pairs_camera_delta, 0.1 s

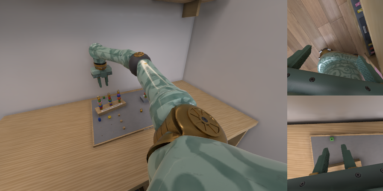R -259 -71 714, -10 76 64, 82 -30 49, 30. L -302 682 241, 0 85 52, 28 -50 82, 110. Base. Head -74 32. Camera 1288, 0 -85 -53

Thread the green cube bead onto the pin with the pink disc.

R: position x=-17 y=+34 z=+21 rotation rx=+0.5 ry=+4.8 rz=+3.5 | L: position x=+0 y=+0 z=+0 | base forward=+0 left=+0 turn_left=+0.0 | head pan=+0.1 tilt=+0.0
